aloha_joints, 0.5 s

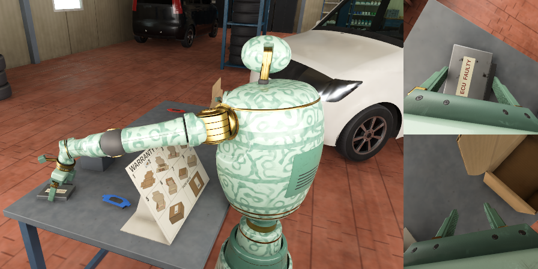R joints 44 29 -44 129 91 -148 117, 454 -152 927, 43 0 -91, 1 -100 1, 60. L joints 81 55 -99 48 97 -59 63, 575 605 815, 25 27 -93, 72 -69 0, 97. Torso joints 306. Base. Camera -566 860 1571, 67 -61 -43, -65 -76 4
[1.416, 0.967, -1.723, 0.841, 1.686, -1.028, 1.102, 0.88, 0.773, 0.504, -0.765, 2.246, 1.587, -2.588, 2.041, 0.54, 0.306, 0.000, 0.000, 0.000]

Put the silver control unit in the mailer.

[1.459, 1.002, -1.719, 0.904, 1.675, -1.085, 1.142, 0.79, 0.772, 0.505, -0.765, 2.247, 1.586, -2.587, 2.040, 0.55, 0.306, 0.000, 0.000, 0.000]
